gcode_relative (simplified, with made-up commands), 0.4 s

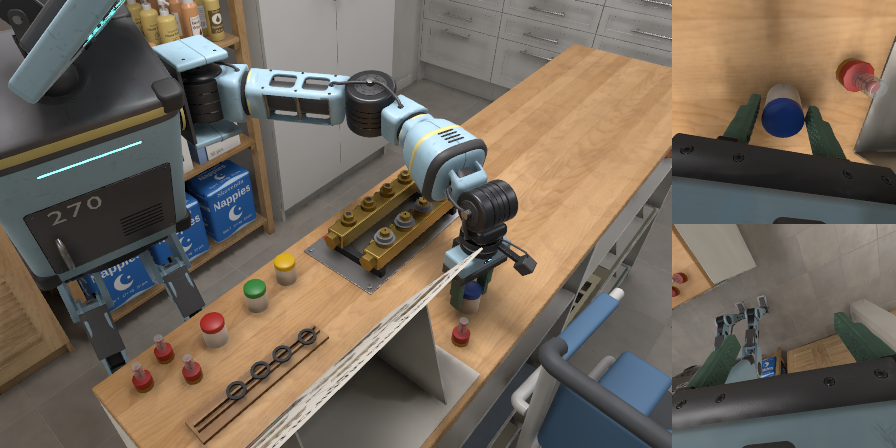R 307 -394 344, 0 0 -100, 0 -100 0, 110. L 603 467 34, 0 0 -100, -5 -100 0, 53. Base. Camera 989 -93 763, -62 43 -65, 59 80 -3

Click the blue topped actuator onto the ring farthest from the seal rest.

T2 G91 G1 X0.0 Y0.3 Z-0.6 A0.0 B0.0 C0.0 S13.1
